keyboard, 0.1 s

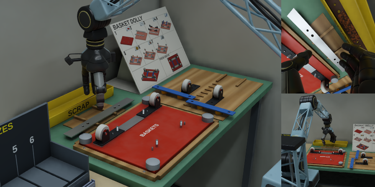R -145 601 1348, 0 100 4, -24 -4 97, 86, tips 0 -61 176, 30 49 178, 0 48 178, -30 49 178. Base. Camera 695, 0 40 91, 100 -1 0

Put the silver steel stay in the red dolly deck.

> d2 f4 s1 q10 x20 thumb 0 3 0 index 0 -3 0 middle 0 -3 0 ring 0 -4 0
